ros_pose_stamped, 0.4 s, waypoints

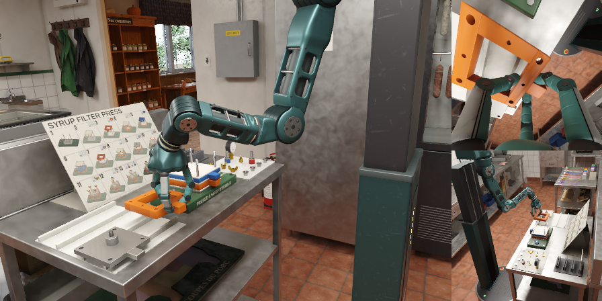R 335 308 74, -1 0 -100, -100 5 1, 26, tips 0 -22 152, 19 11 152, -18 10 152. Base. Camera -231 902 435, 53 -80 -27, -84 -54 -4
pose: {position: {x: 0.3348, y: 0.3081, z: 0.0735}, orientation: {x: 0.689, y: -0.725, z: -0.004, w: 0.001}}
gripper: {position: 0.0260}
thumb: {thumb_x: 0.0000, thumb_y: -0.0220, thumb_z: 0.1524}
index: {index_x: 0.0186, index_y: 0.0107, index_z: 0.1520}
middle: {middle_x: -0.0176, middle_y: 0.0102, middle_z: 0.1524}
base: {forward: 0.0000, left: 0.0000, turn_left: 0.000}

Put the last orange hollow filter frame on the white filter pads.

pose: {position: {x: 0.3713, y: 0.1856, z: 0.1594}, orientation: {x: 0.719, y: -0.695, z: 0.019, w: 0.004}}
gripper: {position: 0.0115}
thumb: {thumb_x: 0.0000, thumb_y: 0.0107, thumb_z: 0.1330}
index: {index_x: -0.0182, index_y: -0.0106, index_z: 0.1229}
middle: {middle_x: 0.0195, middle_y: -0.0113, middle_z: 0.1224}
